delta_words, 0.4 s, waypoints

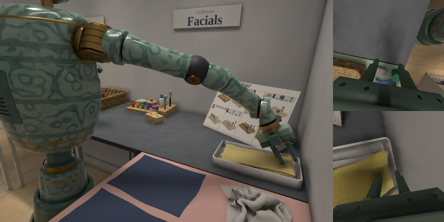R 442 384 624, 48 83 -29, 72 -56 -41, 34. L -443 256 1121, 0 100 2, -50 1 -87, 49. Base. Camera 448, 0 31 95, 100 -1 0

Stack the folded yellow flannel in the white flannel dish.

R left 6 up 30 away 3 tipaway 1 tipleft 1 L right 0 B500500500
